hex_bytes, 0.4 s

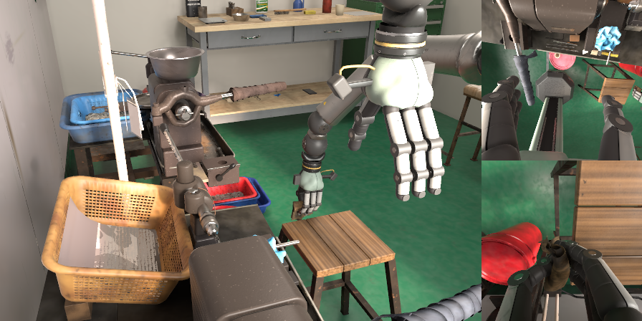R 200 765 1230, -8 100 -4, 38 0 -92, 1, tips 0 -14 144, 23 -3 145, 0 5 148, -23 1 145. L 193 261 544, 0 100 0, -31 0 95, 126, tips 0 76 145, 23 -74 147, 0 -74 147, -23 -74 147. Camera 1342, -1 43 90, 100 2 0

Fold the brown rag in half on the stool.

7F591E8097EC7EC802FFF800800800800800800800800800800800800800800800800800800000800800800800800800800800800800800800
